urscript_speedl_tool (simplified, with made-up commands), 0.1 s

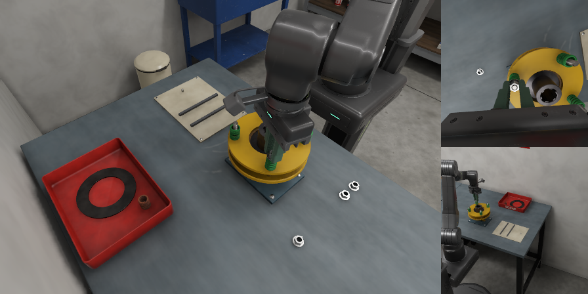R 99 413 334, 0 100 0, -37 0 93, 16. Base. Camera 581, -1 77 64, 100 1 0

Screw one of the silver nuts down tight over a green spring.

speedl(in_tool([0.000, 0.000, 0.000, -0.01, 0.00, 2.16]), a=5)
rq_move(236)
set_base([0.000, 0.000, 0.00])
